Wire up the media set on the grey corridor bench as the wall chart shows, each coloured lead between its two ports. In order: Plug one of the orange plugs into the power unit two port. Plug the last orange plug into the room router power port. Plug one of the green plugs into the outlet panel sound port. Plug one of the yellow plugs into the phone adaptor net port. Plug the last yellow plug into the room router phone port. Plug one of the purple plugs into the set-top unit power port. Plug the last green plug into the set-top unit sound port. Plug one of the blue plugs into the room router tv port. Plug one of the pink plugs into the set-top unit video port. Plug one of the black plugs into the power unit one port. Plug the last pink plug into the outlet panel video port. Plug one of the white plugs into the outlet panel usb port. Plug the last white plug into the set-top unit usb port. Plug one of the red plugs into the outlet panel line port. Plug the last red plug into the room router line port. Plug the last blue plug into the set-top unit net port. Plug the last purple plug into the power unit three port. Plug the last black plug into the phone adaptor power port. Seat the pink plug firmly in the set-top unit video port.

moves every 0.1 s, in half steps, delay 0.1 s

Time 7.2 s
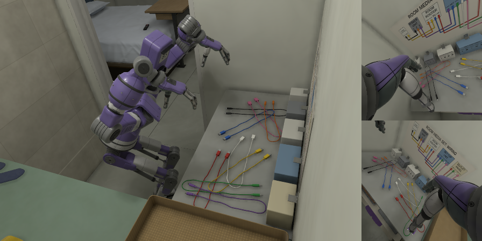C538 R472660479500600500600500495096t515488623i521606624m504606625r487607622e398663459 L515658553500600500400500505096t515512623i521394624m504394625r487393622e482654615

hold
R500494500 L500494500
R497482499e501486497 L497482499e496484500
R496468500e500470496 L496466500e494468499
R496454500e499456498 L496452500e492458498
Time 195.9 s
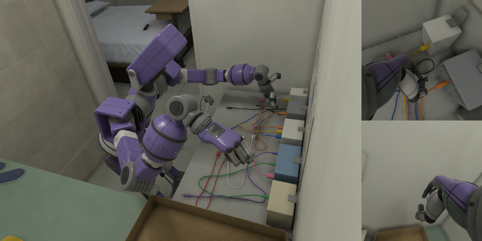C538 R518640376540589477554457428010t517529607i518565608m507543574r490541566e437666394 L592740553511579439468445423001t519465606i519444608m506455564r490457557e510701593

L513518495
L506506498m500500501r500500501
hold
hold
hold
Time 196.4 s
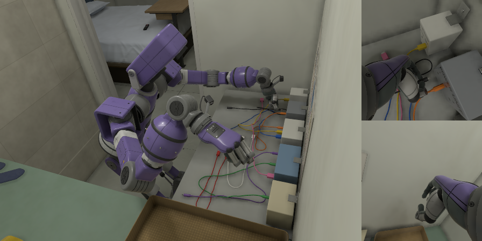C538 R518640376540589477554457428010t517529607i518565608m507543574r490541566e437666394 L593742552511579439468445423001t519465606i518443608m506455564r490457557e510702591

L512500497
L524500494
L527498493
L522498495
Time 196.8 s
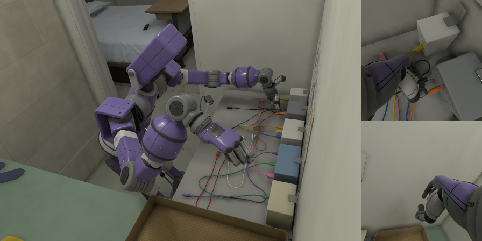C538 R518640376540589477554457428010t517529607i518565608m507543574r490541566e437666394 L597742551511579439468445423001t519465606i518443608m506455564r490457557e513701588

L516500497
L509502496
L507500497
L506498498i501503498
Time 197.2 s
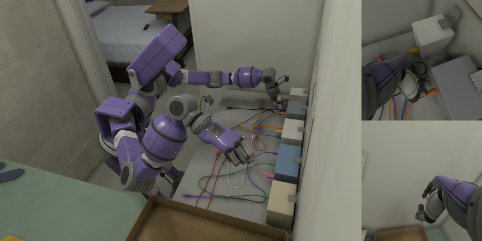C538 R518640376540589477554457428010t517529607i518565608m507543574r490541566e437666394 L600742551511579439468445423001t518465606i518443608m506455564r490457557e514700585

hold
Lt501496499i501505498
Lt501495498
Lt501494498i501506497m500500499r500500499
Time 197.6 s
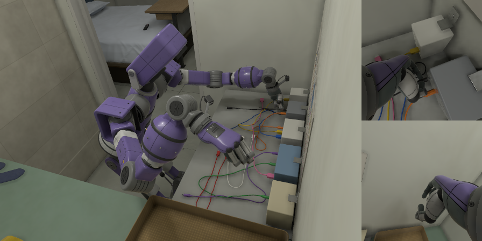C538 R518640376540589477554457428010t517529607i518565608m507543574r490541566e437666394 L600742551511579439468445423001t518465606i519444608m506455565r490457557e515700585

Lt501493497i501506496
Li501507496
Lt501492496i501508495m500500499
L504500498
L506500498r500499499
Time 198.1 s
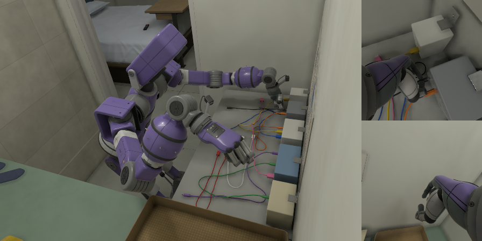C538 R518640376540589477554457428010t517529607i518565608m507543574r490541566e437666394 L600742551511579439468445423000t518465606i519444608m506455563r490457557e515700585

hold
hold
hold
Lt502488494i502512493r500501501
L505498496t503483490i504516489
